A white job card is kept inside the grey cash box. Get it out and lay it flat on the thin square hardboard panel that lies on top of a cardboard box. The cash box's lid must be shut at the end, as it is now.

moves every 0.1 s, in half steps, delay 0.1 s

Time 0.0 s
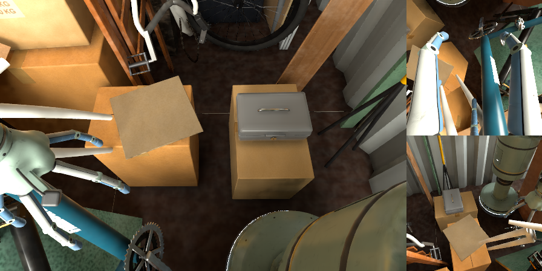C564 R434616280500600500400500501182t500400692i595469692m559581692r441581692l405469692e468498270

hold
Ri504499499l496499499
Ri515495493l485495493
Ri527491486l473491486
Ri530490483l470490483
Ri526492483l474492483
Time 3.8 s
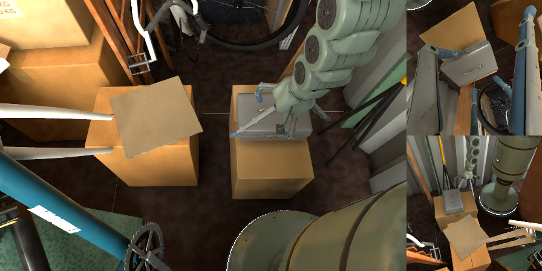C564 R550661347497595532489468594103t500442691i635456669m534547691r466547691l365456669e552535332

R553524521516512498500
R519508508508504498500
R501500502
hold
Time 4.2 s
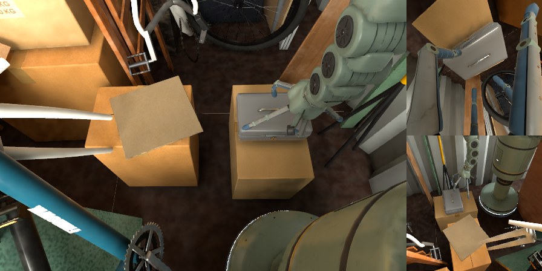C564 R557663350499592539493461592103t500442691i637456667m534547691r466547691l363456667e557540332

hold
R499510498e496512499
R499528498e496528501
R500542500e498542501
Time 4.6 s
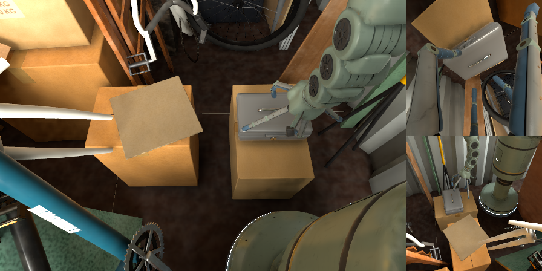C564 R557666350500592539493461592103t500442691i637456667m534547691r466547691l363456667e557543332

R500546500e500548500
R500542500e500542500
R500530500e500530500
R500512500
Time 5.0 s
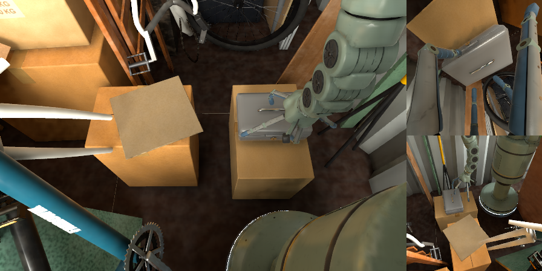C564 R557675350500592539493461592103t500442691i637456667m534547691r466547691l363456667e557551332

hold
hold
hold
hold
R501534502515500500500
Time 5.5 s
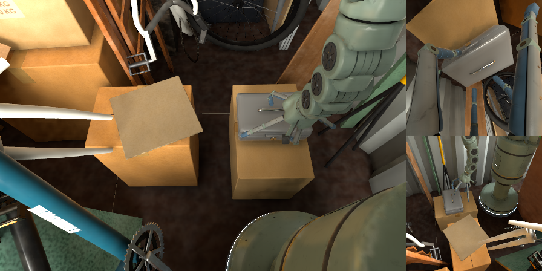C564 R557675350500592539493461592103t500442691i637456667m534547691r466547691l363456667e557551332

R502568501527500499500
R502582499527500499500
R501574502520500499500
R501552512
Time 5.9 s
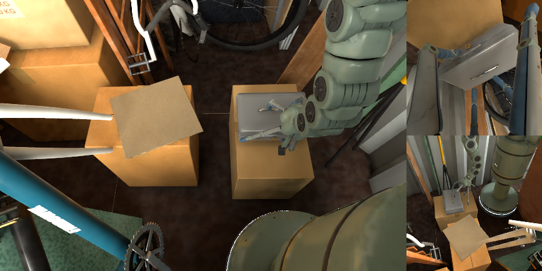C564 R557688351500586551493449586103t500442691i637456667m534547691r466547691l363456667e555573327

R501528518
R501508529
R501500529
R501492518
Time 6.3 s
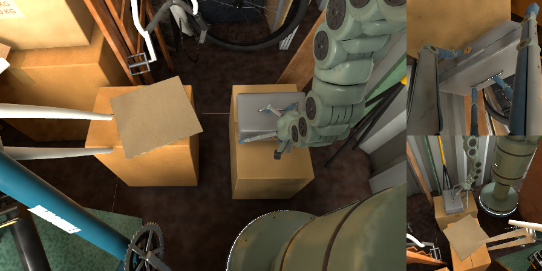C564 R558693356500584554493446584103t500442691i637456667m534547691r466547691l363456667e555576327

R500486508
R501480502
R501476502t500503500
R502462506499500502500t500505500
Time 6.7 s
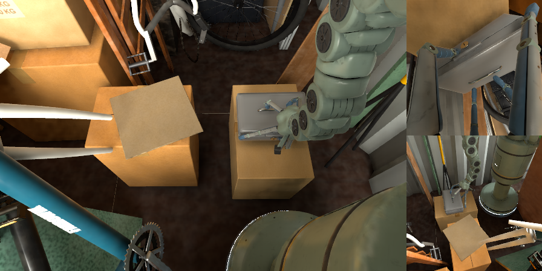C564 R558690357500584554493446584106t500438691i637456667m534547691r466547691l363456667e556573328

R501448512497500503500t500506500
R502434522492498502500t500506500
R498428532490494501500t500507500
R495430545487488497500t500507500
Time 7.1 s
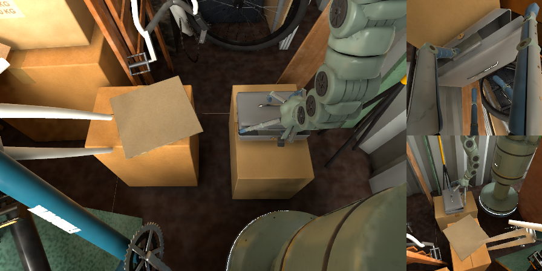C564 R558679359498586551493449586105t500439692i637456667m534547691r466547691l363456667e559557332

R492436554481480492500t500508500
R489446561479474489500
R488460555478472487500
R484472550479470485500
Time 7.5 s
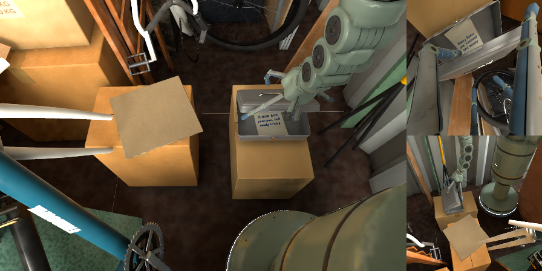C564 R555667369497592539477461589102t500444692i637456667m534547691r466547691l363456667e557541338

R485478543480468487500
R483482544480466489500
R485486545482466488500t500501499
R486488547482466488500t500500499
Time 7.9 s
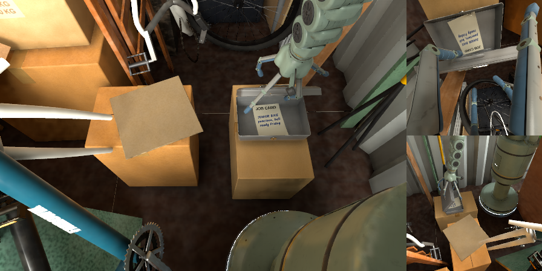C564 R552663378499597525453477585101t500446692i637456667m534547691r466547691l363456667e554536343

R487488551485468491500
R490492565496472493500t500499500
R494500572505480495500t500499500
R499508568510494499500t500498500
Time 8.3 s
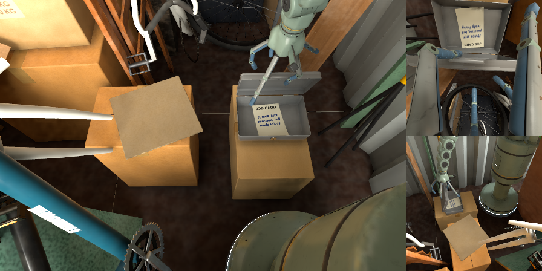C564 R550661389501598518434487574102t500444691i637456667m534547691r466547691l363456667e553540347

R504508563511508503500
R508510554510516506500
R510508547508520506500e518532506
R507504527505514505500
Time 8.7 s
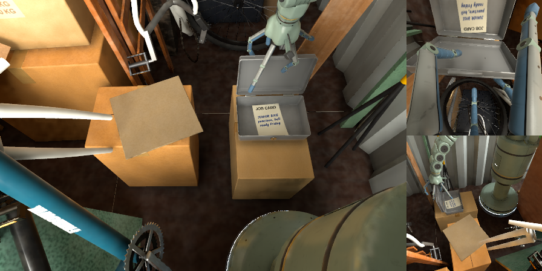C564 R551663402500597523439482577103t500443691i637456667m534547691r466547691l363456667e556548350

hold
R500500500
hold
Rt500511501m508511500r508489501l495498495
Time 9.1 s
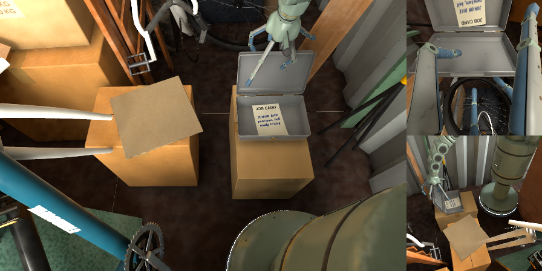C564 R551663405499597525443480579103t500443691i637456667m534547691r466547691l363456667e557548350

Rt500515501m507510500r506492502l505502505
Rt500515500m507510500r507490501l507502507
Rt500508500m505506501r507490500l510503509
Rt500504500m504505501r508489500
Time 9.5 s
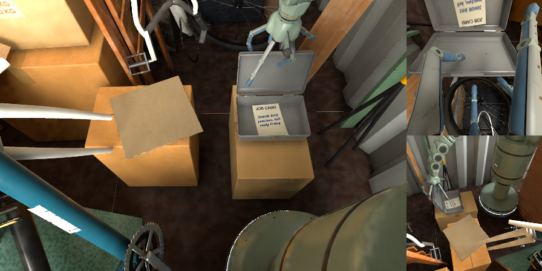C564 R551663405499597525443479579093t500458691i637456667m542558691r473537693l368457672e557548350

Rm504505500r507490499l500500499
Rm504505500r507490499l499500499
Rm504505500r507490499l498499498
Rm503504501r507491499l494498496
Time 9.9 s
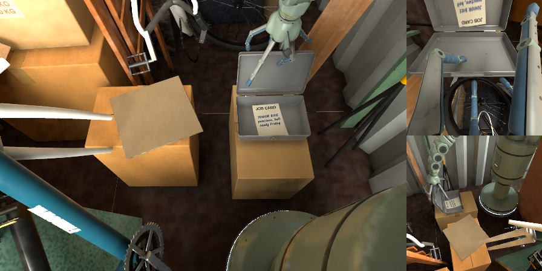C564 R551663405499597525443479579087t500461692i637456667m547565692r483524692l375459677e557548350

Rm503504500r507491499
Rm503504500r507491498
Rm504505500r507491498l498499498
Rm503505500r507490498l499500499
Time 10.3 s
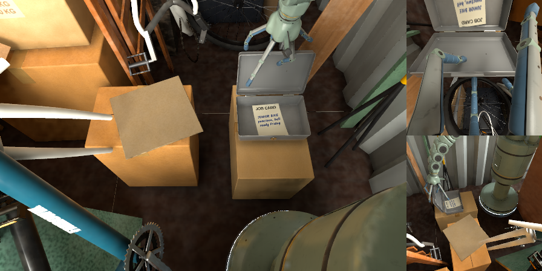C564 R551663405499597525443479579081t500461692i637456667m551571692r492512690l371458674e557548350

R500496500m503505500r507491498
R500474494500502500500m504505499r507491497l496499497
R501450489m504505499r508489495
R501426498498502501500m504505499r509487493l496499497
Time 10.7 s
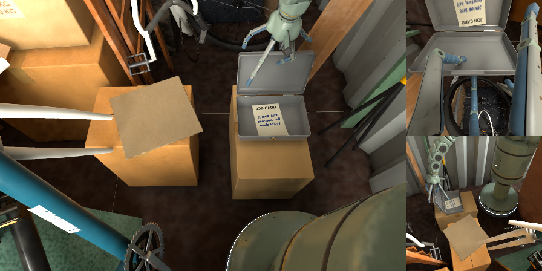C564 R551660404499597525443479580079t500461692i637456667m556577692r498502688l372459675e557542349

R501418504496498501500m504505499r507491494l499500499
R504440482491486496500r500500499
R507470457485476490500r496505503l503501502
R506498438480470489500l506502504
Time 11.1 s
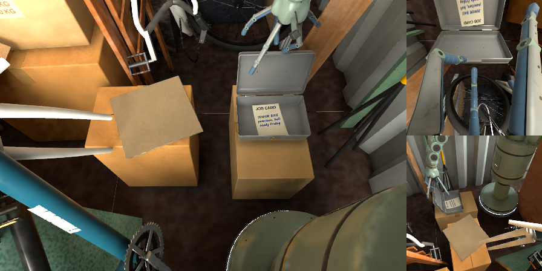C564 R552646401500598522438483577088t500461692i637456667m561583691r505493683l371458674e556530348

R507512432481468491500l507502505
R508522430482468494500r499502501l507502504
R509530433482468496500l506502504
R510538437485468498500l506502503
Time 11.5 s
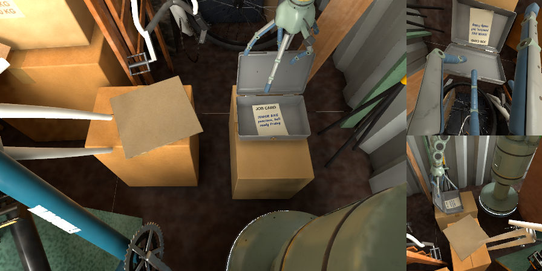C564 R554649386502599511421495562084t500461692i637456667m561583691r502498686l380461680e556529346

R511546439488466501500l506502503
R510552444491464504500l505502502
R511556449495464503500l504501502
R512560453497464503500
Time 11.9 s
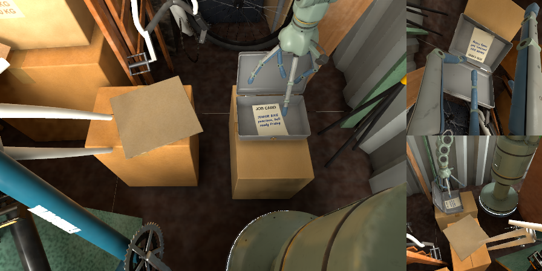C564 R556659373500600503408498540084t500461692i637456667m561583691r501498686l387463683e560536345

R512562451497466505500
R512566453497466505500
R511562456499466502500
R505538472500478500500
